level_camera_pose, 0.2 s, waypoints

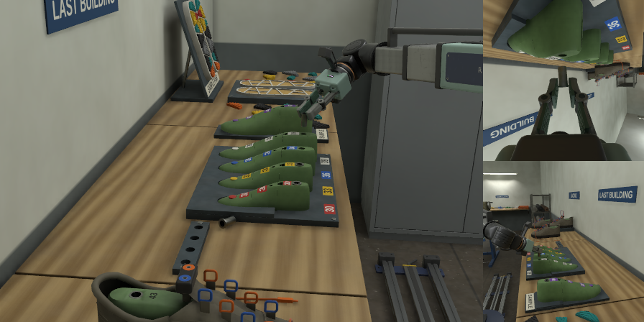R 168 380 1432, -63 50 -60, 69 0 -72, 18. Camera 517, 1 34 94, 100 -2 0
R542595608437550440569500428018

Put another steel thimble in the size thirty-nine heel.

R542595608437550440569500427000
